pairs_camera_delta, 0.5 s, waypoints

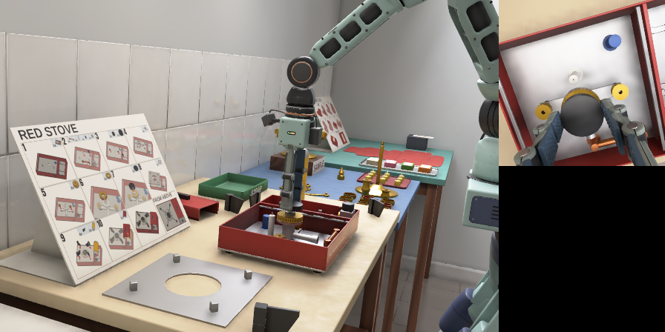R 95 71 1213, -8 98 20, 38 -16 91, 53. Base. Camera 1236, 8 -98 -19

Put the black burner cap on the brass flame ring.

position x=-1 y=+11 z=+3 grip=-10 | base forward=+0 left=+0 turn_left=+0.0
